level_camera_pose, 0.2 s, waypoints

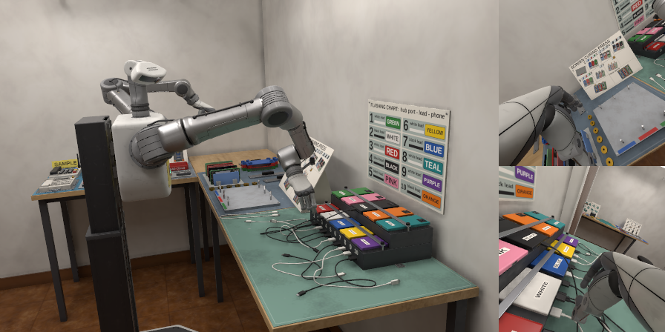R 203 539 1425, 23 97 -6, 10 -9 -99, 6, tips 17 35 122, 18 67 124, 7 47 80, -11 44 71. L -211 301 1992, 0 100 0, -97 0 -24, 104, tips 9 10 133, 25 -112 135, 6 -113 135, -11 -113 131. Base. Camera 633, -1 24 97, 100 5 0
R551635606523597494510491401006t500500500i500500500m500500500r500500500 L447575748500600500403500476104t500500500i500500500m500500500r500500500 B500500500

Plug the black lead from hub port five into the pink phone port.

R548633596516598494445504417007r500500499
